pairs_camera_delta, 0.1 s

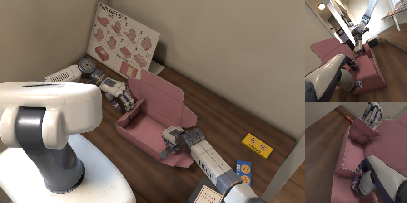R 68 185 1215, 2 60 80, -53 -67 51, 0, tips 17 36 106, 19 51 108, 6 45 63, -10 43 56, -22 42 51. L -119 27 1240, 37 77 53, -81 -2 59, 37, tips 15 -20 124, 23 -70 125, 6 -74 125, -10 -40 67, -21 -39 59. Base. Camera 1866, -1 -61 -79

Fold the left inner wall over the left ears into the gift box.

R: position x=+0 y=+3 z=+3 rotation rx=-0.4 ry=+0.0 rz=+0.3 grip=+1 thumb thumb_x=+5 thumb_y=+10 thumb_z=-4 index index_x=+1 index_y=-8 index_z=-6 middle middle_x=+0 middle_y=+0 middle_z=+0 ring ring_x=+0 ring_y=+0 ring_z=+0 little little_x=+0 little_y=+0 little_z=+0 | L: position x=+16 y=+14 z=+9 rotation rx=+1.0 ry=+1.9 rz=+1.7 grip=+8 thumb thumb_x=+0 thumb_y=+3 thumb_z=+0 index index_x=+1 index_y=-8 index_z=+1 middle middle_x=+0 middle_y=-2 middle_z=+0 ring ring_x=+0 ring_y=+0 ring_z=+0 little little_x=+1 little_y=+0 little_z=+0 | base forward=+0 left=+0 turn_left=+0.0
